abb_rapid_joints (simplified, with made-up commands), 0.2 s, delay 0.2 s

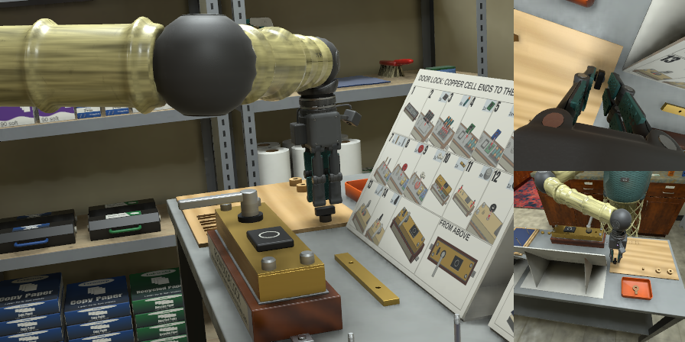R joints 86 24 87 91 -94 -86 63, 776 29 61, 0 0 -100, 8 -100 0, 24. Torso joints 667. Camera 509 -1206 381, 12 97 -21, 99 -14 -8
MoveAbsJ [86.3,23.9,87.0,91.3,-93.6,-85.6,63.2], v10, fine, tool0;
g_MoveTo 24.5;
Set_torso [667.4];

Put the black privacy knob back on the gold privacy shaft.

MoveAbsJ [86.2,24.0,86.8,91.3,-93.8,-85.2,63.6], v20, fine, tool0;
